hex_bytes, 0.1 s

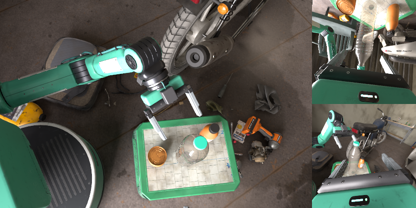R 126 532 -73, 19 25 95, 92 -38 -9, 110. L 70 608 148, 48 52 -71, 83 0 56, 108. Camera 1362, 1 95 32, 100 -1 0

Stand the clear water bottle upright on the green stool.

8008008008008008000007FF7FF786800800800047
